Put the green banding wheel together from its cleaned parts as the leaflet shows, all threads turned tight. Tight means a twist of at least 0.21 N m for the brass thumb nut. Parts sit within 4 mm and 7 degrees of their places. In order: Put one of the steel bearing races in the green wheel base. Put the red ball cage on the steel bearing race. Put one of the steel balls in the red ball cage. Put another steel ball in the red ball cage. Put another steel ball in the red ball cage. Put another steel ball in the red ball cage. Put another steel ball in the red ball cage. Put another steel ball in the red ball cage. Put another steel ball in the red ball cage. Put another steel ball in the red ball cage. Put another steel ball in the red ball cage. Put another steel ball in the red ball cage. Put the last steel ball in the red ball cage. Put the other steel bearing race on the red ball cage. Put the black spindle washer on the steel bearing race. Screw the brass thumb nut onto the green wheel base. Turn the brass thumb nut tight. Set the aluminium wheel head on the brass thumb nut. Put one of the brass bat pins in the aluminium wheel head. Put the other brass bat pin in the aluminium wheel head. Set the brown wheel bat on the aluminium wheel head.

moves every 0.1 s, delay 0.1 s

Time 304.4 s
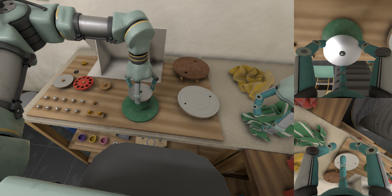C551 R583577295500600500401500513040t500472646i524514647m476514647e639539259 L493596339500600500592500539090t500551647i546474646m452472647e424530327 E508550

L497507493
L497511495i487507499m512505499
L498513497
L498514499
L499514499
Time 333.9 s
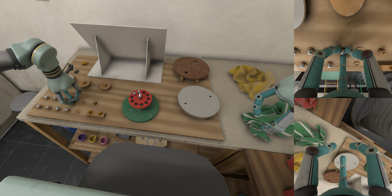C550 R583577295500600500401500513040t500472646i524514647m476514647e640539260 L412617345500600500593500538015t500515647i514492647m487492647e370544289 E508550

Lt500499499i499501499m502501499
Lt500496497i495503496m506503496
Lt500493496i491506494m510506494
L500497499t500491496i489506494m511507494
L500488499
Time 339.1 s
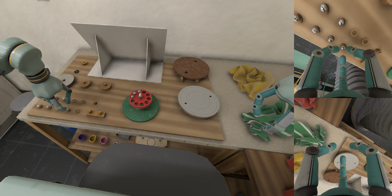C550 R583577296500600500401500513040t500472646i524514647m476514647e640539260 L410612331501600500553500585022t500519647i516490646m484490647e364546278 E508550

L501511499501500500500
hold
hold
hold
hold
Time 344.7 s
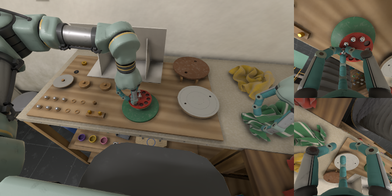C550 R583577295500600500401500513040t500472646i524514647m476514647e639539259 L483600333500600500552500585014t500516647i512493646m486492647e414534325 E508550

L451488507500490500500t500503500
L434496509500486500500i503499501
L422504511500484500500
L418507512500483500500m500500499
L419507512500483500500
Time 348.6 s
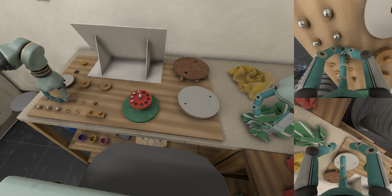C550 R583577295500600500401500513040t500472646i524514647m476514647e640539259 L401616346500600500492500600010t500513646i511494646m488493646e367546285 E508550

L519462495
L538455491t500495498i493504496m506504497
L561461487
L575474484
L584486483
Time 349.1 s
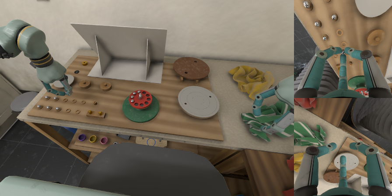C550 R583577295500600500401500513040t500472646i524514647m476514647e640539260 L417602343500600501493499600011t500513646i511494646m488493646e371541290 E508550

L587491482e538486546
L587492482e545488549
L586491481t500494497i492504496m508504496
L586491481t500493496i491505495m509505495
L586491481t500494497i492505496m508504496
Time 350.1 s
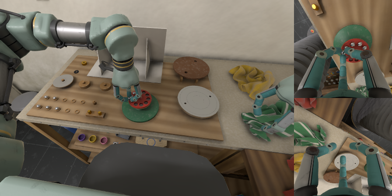C550 R583577295500600500401500513040t500472646i524514647m476514647e639539259 L484596330499600500493500600011t500513646i511493646m488493646e412534324 E508550

L508514497t500494498i493504497m507504497
L500510499
L499505499
Li493504496m507504496
hold
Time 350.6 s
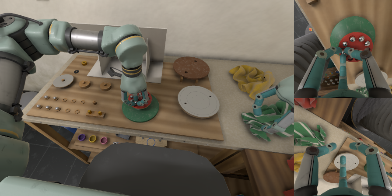C550 R583577295500600500401500513040t500472646i524514647m476514647e639539259 L488601329500600500492500600011t500513647i511493647m487493646e418538327 E508550

hold
hold
hold
L497499499
hold
L497499499
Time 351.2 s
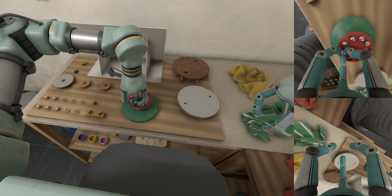C550 R583577295500600500401500513040t500472646i524514647m476514647e639539259 L488601329500600500492500600011t500513647i511493647m488493646e418538327 E508550

hold
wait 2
Lt500496498i495503497m505503498
L499497499t500499499i498501499m502501499
L499494499t500501500i501500500m499500500
L497490499t500502500i502499500m498499500
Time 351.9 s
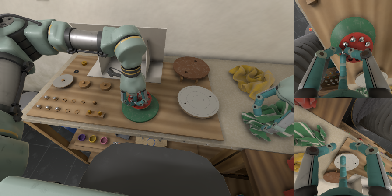C550 R583577295500600500401500513040t500472646i524514647m476514647e639539259 L488601329500600500493500600012t500513647i511493647m487493646e417538327 E508550

L484486500500497500500t500503500i503498500m497498500
L467484501500494500500t500504500i504498500m496498500
L445490502500489500500t500504500i504498500m498499500
L428498502500486500500
L418505502500484500500
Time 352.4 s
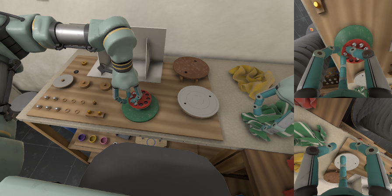C550 R583577295500600500401500513040t500472646i524514647m476514647e639539259 L479596330500600500487500599021t500518647i515491647m483491646e409535323 E508550

L415506502500483500500
L415506502500483500500
L416507502500483501500e441508444
L416507503500483501500
L416507503500483501500
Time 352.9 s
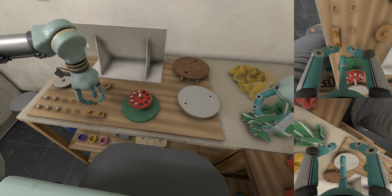C550 R583577295500600500401500513040t500472646i524514647m476514647e640539259 L441599331500600500461500592023t500519647i517490647m483491646e376540297 E508550

L416506503500483501500
L417508502500483501500
L424516502500485501500
L436525501500487501500
L458531501500492501500
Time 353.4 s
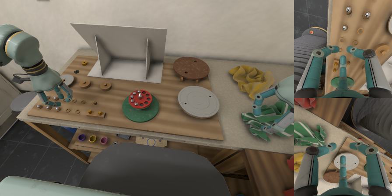C550 R583577295500600500401500513040t500472646i524514647m476514647e640539260 L409603332500600500441500581023t500519647i517490647m483491646e364545278 E508550

L480530500
L495525500
L500519499
L501511499
hold
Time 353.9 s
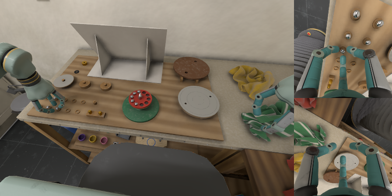C550 R583577296500600500401500513040t500472646i524514647m476514647e640539260 L398615333500600500436500577023t500519647i517490647m483491646e362549273 E508550

hold
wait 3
L501498499
L502498499
hold
hold
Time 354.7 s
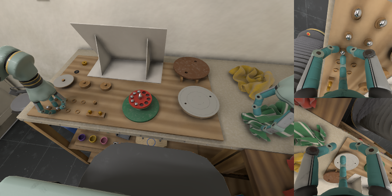C550 R583577296500600500401500513040t500472646i524514647m476514647e640539260 L399617333499600500436500577023t500519647i517490647m483491646e362550273 E508550

hold
Lt500496500i497502500m502501500
Lt500495500i496503500m504502500
Lt500495500i495503500
Lt500495500i495503500m504502500
Lt500495500i495503500m504502500
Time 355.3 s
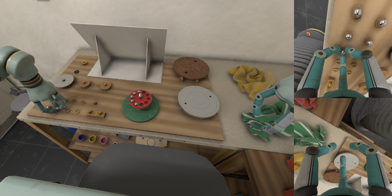C550 R583577295500600500401500513040t500472646i524514647m476514647e640539260 L399617333499600500436500577014t500514647i513493647m487492647e362550273 E508550

Lt500499499i498501499m501501499
Lt500496497i494503496m505503497
Lt500493495i490506493m509505494
L501498499t500491496i488507493m511506494
L501490499i489506494
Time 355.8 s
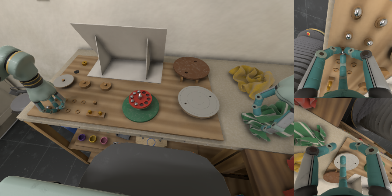C550 R583577296500600500401500513040t500472646i524514647m476514647e640539260 L399617333499600500436500577011t500513646i511494646m488493646e362550273 E508550

L502480499
L514465499t500495498i493504497m507504497
L529456498i493504496
L552460497e515482531
L568473496e521480541
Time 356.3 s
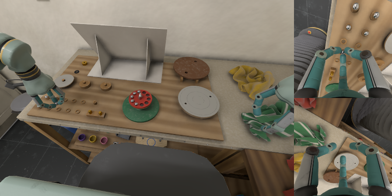C550 R583577296500600500401500513040t500472646i524514647m476514647e640539260 L405606333500600500436500577011t500513646i512493646m487493646e363548275 E508550

L579485495e529482551
L583490495
L583491494t500494497i492505496m509504496
L583492494t500493497i490506495m510505495
L582493494t500492496i489506494m511506494
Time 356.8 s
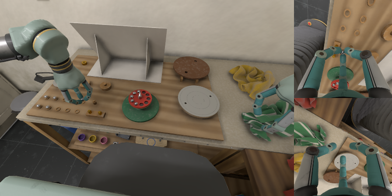C550 R583577295500600500401500513040t500472646i524514647m476514647e640538260 L441599331499600500436499577011t500513646i512494646m488493646e378539300 E508550

L583492494t500493497i491505495m509505495
L583492495t500494497i492504496m508504496
L582492495t500495497m507504496
L581492495m508504496
L578493494m507504496
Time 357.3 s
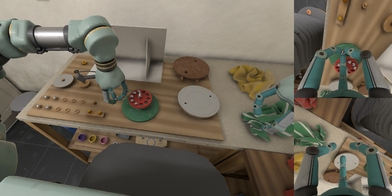C550 R583577295500600500401500513040t500472646i524514647m476514647e639538259 L472596330499600500436499577011t500513646i512493646m488493646e400537319 E508550

L562500495t500495498i493504496
L542509496
L519515498
L506515499
L499510500
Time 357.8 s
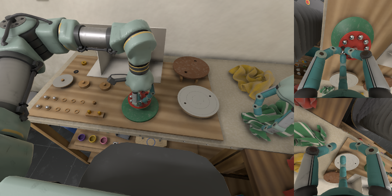C550 R583577295500600500401500513040t500472646i524514647m476514647e639538259 L493599329499600500436499577011t500513646i512494646m488493646e423539329 E508550

hold
L499501499500500499500
hold
hold
hold
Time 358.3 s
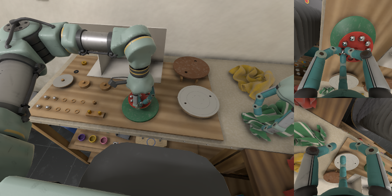C550 R583577295500600500401500513040t500472646i524514647m476514647e639538259 L494601329500600500436500577011t500513646i512494646m488493646e423541329 E508550

hold
L498498499
L497499499
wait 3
L499498499t500495498i494503497m506503497
L499497499t500498499i497501499m503501499
L499493499t500501500i501500500m499500500
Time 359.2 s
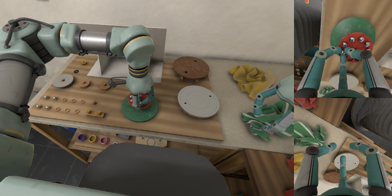C550 R583577295500600500401500513040t500472646i524514647m476514647e639538259 L493601329500600500436500577011t500513646i512494646m488493646e423541329 E508550

L496490499t500502500i502499500m498499500e498489498
L483485502500497500500t500503500i503499500m497499500e484487494
L466484505500494500500t500504500i503498500m497498500e467487488
L443489510500490500500i503498500m498499500e446496480
L427497512500488500500t500503500m499499500
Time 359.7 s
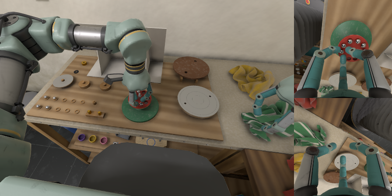C550 R583577295500600500401500513040t500472646i524514647m476514647e639539259 L489597330500600500434500575018t500517647i515492647m485492646e418537327 E508550

L417503515500486500500
L415506515501486500500
L416506515501485500500
L417506514500485501500
L417505514500485501500
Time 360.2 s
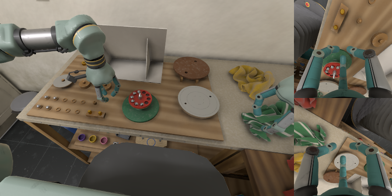C550 R583577295500600500401500513040t500472646i524514647m476514647e640539259 L457598336501600500421500561022t500519647i517491647m484491646e390540312 E508550

L416505515500486501500
L416506515500486501500
L416506515500486501500
L416506515501485501500
L417507514501485500500
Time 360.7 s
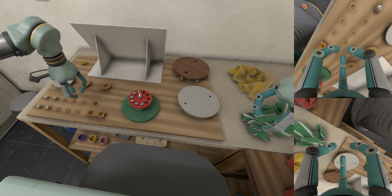C550 R583577295500600500401500513040t500472646i524514647m476514647e640539260 L421601342500600500409500543022t500520647i517491647m484491646e372543292 E508550

L423514513501486500500
L434523511500489501500
L457529507500493501500
L479531503e500506499
L495526501
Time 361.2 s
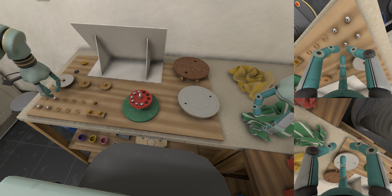C550 R583577295500600500401500513040t500472646i524514647m476514647e640539260 L390608348500600500403500525022t500520647i517491647m484491646e365548282 E508550

L500520500
L501511499
hold
hold
hold
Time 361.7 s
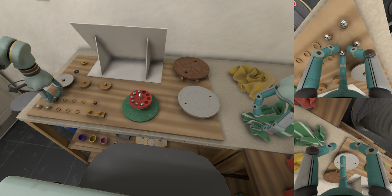C550 R583577295500600500401500513040t500472646i524514647m476514647e640539260 L389617348500600500403500524022t500520647i517491647m484491646e365549282 E508550

L501498499
hold
L502498499
L503498499
hold
L502498499
hold
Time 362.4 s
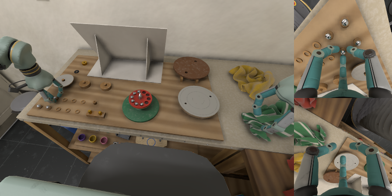C550 R583577295500600500401500513040t500472646i524514647m476514647e640539260 L389617348500600500403500524022t500520647i517491647m484491646e365549282 E508550

hold
Lt500495500i495502500m504502500
hold
Lt500495500i495502500m504502500
Lt500495500i495503500m504502500
Lt500500499i500501500m504502500
Lt500498498i496503497m503502498
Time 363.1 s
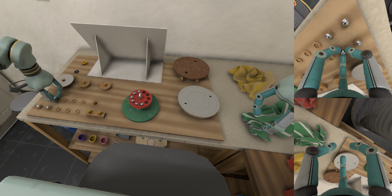C550 R583577295500600500401500513040t500472646i524514647m476514647e640539260 L389617348500600500403500524013t500514647i512492647m487493647e365549282 E508550

Lt500494497i492505495m507504496
Lt500492497i490505495m508505495
L500495499t500494498i492504496m507504496
L500486499
L505474498
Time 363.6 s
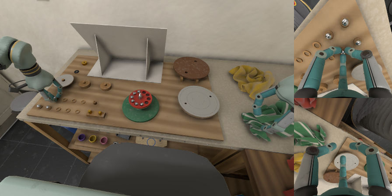C550 R583577295500600500401500513040t500472646i524514647m476514647e640539260 L389616348500600500403500524011t500514646i512493646m488493646e365549282 E508550

L519460496
L538454493
L559462490
L574475488
L582486486
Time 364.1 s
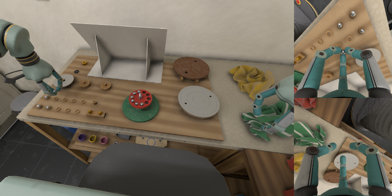C550 R583577295500600500401500513040t500472646i524514647m476514647e640539260 L399602346500600501403500524011t500514646i512493646m488493646e367545284 E508550

L584490486t500493497i491506495m508505495e527492540
L584491485t500492496i490506494m509505494e533489543
L584490485m509505495e540490547
L584490485e545493548
L583490485m510506495e552496549
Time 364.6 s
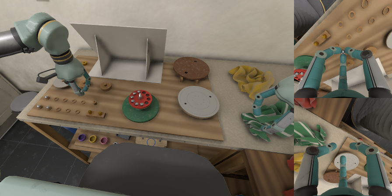C550 R583577295500600500401500513040t500472646i524514647m476514647e640539260 L434598341499600500403499524011t500514646i511493646m488493646e378541300 E508550

L583490486t500494497i492505496m507504496e559495548
L583491486t500495498i493505497m507504497e563495545
L584490486
L583491486i493505496
L583491486
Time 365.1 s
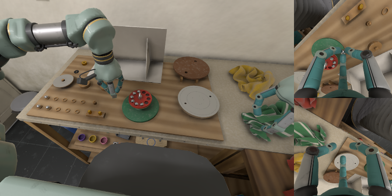C550 R583577295500600500401500513040t500472646i524514647m476514647e639539259 L470594336499600500403499524011t500514646i512493647m488493646e402538320 E508550

L574497486
L554510490
L529522494t500493497i492505496m508504496
L510525498
L501519498
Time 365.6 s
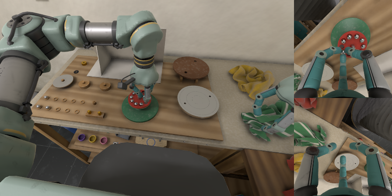C550 R583577295500600500401500513040t500472646i524514647m476514647e639539260 L498597332499600500403499524011t500514646i512493647m488493646e428541330 E508550

L499510499i491505495m508505495
hold
Lt500494497i492505496m507505496
Lm506504496
Li493505496
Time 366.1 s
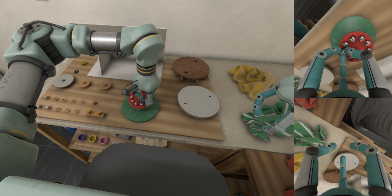C550 R583577295500600500401500513040t500472646i524514647m476514647e639539259 L499601331500600500403500524011t500514646i511493647m488494646e429543331 E508550

hold
Lm507504497
L497499499
L496499499
hold
